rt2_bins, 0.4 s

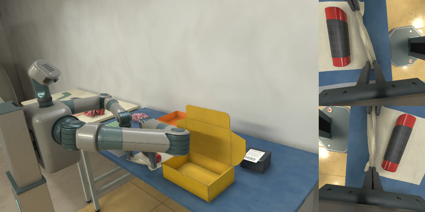R 461 -239 14, 3 0 -100, 100 1 3, 2. L 436 -43 13, 0 0 -100, -100 -1 0, 16. Base. Camera -249 -1208 751, 61 73 -31, 74 -66 -11

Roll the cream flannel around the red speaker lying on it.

0 127 128 128 128 128 128 255 128 128 128 128 127 128 223 128 128 128
